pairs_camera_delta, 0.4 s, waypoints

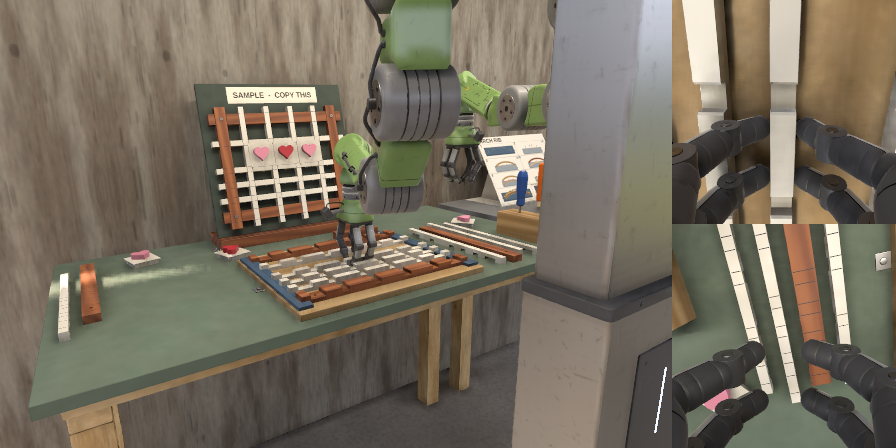R 367 -135 1286, 3 97 23, -94 10 -32, 23, tips 18 -20 146, 18 19 147, -18 19 147, -18 -19 147. L 49 81 1078, 3 97 25, -49 -20 85, 15, tips 18 15 146, 18 -17 146, -18 -16 146, -18 15 146. Base. Camera 1210, -3 -97 -24

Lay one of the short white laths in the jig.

R: position x=+51 y=+93 z=+20 rotation rx=+0.2 ry=-8.6 rz=-2.0 grip=+1 thumb thumb_x=+0 thumb_y=-1 thumb_z=+0 index index_x=+0 index_y=+0 index_z=+0 middle middle_x=+0 middle_y=+0 middle_z=+0 ring ring_x=+0 ring_y=+0 ring_z=+0 | L: position x=-16 y=-33 z=-18 rotation rx=-0.4 ry=-4.2 rz=-1.0 grip=+7 thumb thumb_x=+0 thumb_y=+4 thumb_z=+0 index index_x=+0 index_y=-3 index_z=+0 middle middle_x=+0 middle_y=-3 middle_z=+0 ring ring_x=+0 ring_y=+4 ring_z=+0 | base forward=+0 left=+0 turn_left=+0.0
